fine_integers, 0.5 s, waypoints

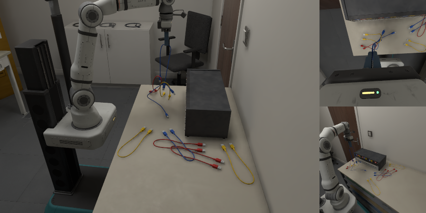R 464 244 353, 0 1 -100, 8 -100 -1, 3. Base. Camera 629 -1067 745, -13 85 -51, 99 15 -1
46355,24353,35330,-31332,-1198,-54,326,0,0,0

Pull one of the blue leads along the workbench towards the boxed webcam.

48387,11683,36347,-31311,-1163,-44,0,-3,0,0
